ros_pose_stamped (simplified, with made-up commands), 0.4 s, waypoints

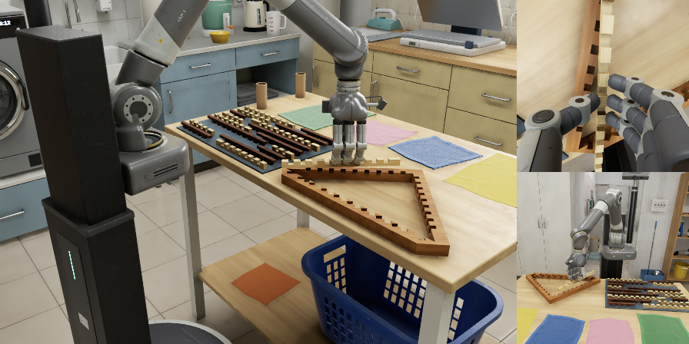R 477 -338 82, -6 -5 -100, -69 -72 8, 8, tips 0 -16 175, 30 15 178, 0 15 178, -30 15 178. Base. Camera -572 -1050 612, 65 64 -42, 70 -72 -2
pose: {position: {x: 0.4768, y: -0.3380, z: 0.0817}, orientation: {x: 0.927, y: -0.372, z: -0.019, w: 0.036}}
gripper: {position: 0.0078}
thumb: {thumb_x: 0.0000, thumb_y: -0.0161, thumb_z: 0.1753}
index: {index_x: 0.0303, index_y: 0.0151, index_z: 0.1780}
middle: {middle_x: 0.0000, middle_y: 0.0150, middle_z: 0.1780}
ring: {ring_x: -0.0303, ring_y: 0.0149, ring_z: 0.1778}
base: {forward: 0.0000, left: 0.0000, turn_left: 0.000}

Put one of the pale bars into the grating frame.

pose: {position: {x: 0.4722, y: -0.3997, z: 0.0711}, orientation: {x: 0.892, y: -0.451, z: -0.018, w: 0.037}}
gripper: {position: 0.0000}
thumb: {thumb_x: 0.0000, thumb_y: -0.0030, thumb_z: 0.1694}
index: {index_x: 0.0303, index_y: 0.0073, index_z: 0.1751}
middle: {middle_x: 0.0000, middle_y: 0.0072, middle_z: 0.1751}
ring: {ring_x: -0.0303, ring_y: 0.0071, ring_z: 0.1750}
base: {forward: 0.0001, left: 0.0000, turn_left: 0.000}
